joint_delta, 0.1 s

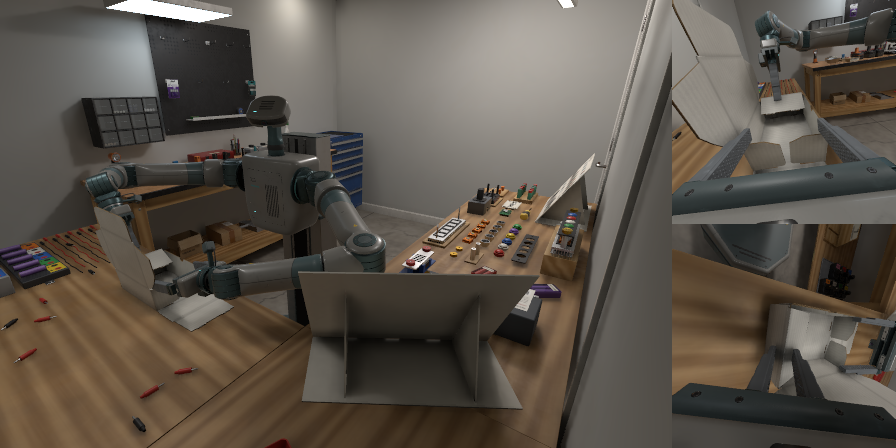R joints 93 44 -85 107 -72 69 -119, 584 -105 75, 0 51 -86, 1 86 51, 30. L joints 75 56 -84 104 -25 43 -82, 572 97 83, -1 -97 -24, -100 2 0, 122. Torso joints 586. Base. Camera 1009 987 569, -75 -55 -36, -59 81 -1

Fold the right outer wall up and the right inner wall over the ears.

R577374418467433643605497 L499498490499487494502501 T499 B500500500
